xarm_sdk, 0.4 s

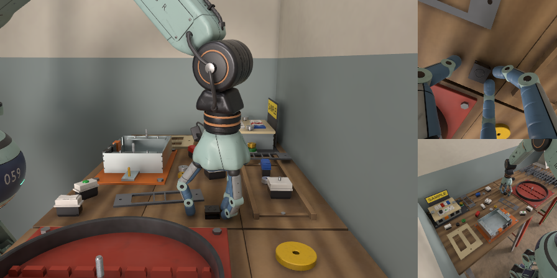R 527 -207 15, 0 10 -99, 100 -9 -1, 39, tips 0 -52 147, 15 10 147, -10 10 146. Base. Camera 464 -718 271, 8 97 -24, 100 -8 0
arm.set_servo_cartesian([527.0, -206.7, 14.9, -179.7, -5.9, 84.9])
arm.set_gripper_position(235)
arm.move_thumb(0.0, -51.6, 147.1)
arm.move_index(14.7, 9.5, 147.2)
arm.move_middle(-9.8, 9.6, 145.6)
base.move(0.0, 0.0, 0.0)

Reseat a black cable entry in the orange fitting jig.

arm.set_servo_cartesian([527.0, -206.8, 15.1, -179.7, -5.9, 84.9])
arm.set_gripper_position(264)
arm.move_thumb(0.0, -47.9, 147.4)
arm.move_index(20.5, 12.7, 147.2)
arm.move_middle(-15.5, 11.9, 145.4)
base.move(-0.2, -0.1, 0.0)
